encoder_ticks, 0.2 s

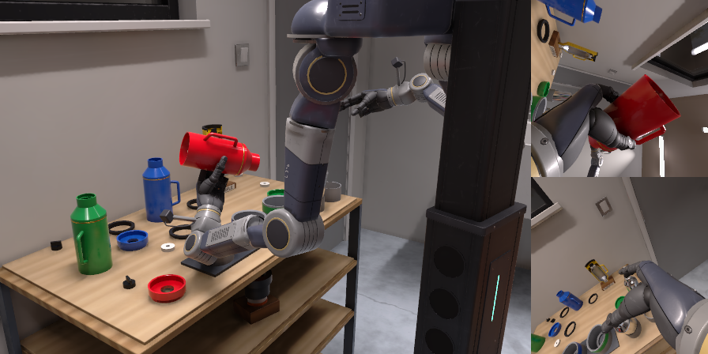R joints 98 42 -72 100 88 -54 29, 497 -333 342, 40 81 -43, 90 -44 0, 96, tips 15 -12 123, 24 104 125, 6 106 126, -10 40 66, -21 40 59. L joints 50 13 -46 53 149 -85 12, 479 177 279, -3 -48 88, -94 32 14, 79, tips 15 3 125, 24 -91 125, 6 -91 125, -11 -43 56, -22 -41 51. Torso joints 669. Base. Camera -511 826 615, 74 -60 -31, -63 -77 -1
3158,2525,1230,3191,3050,1428,2373,96,15,-12,123,24,104,125,6,106,126,-10,40,66,-21,40,59,2617,2191,1523,2646,3743,1084,2180,79,15,3,125,24,-91,125,6,-91,125,-11,-43,56,-22,-41,51,669,0,0,2048

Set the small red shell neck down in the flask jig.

3159,2525,1230,3191,3050,1428,2373,96,15,-13,123,24,106,125,6,106,126,-10,40,65,-21,40,59,2624,2202,1524,2631,3729,1067,2187,64,18,-42,121,22,-68,124,6,-70,122,-11,-43,55,-21,-41,52,669,0,0,2048
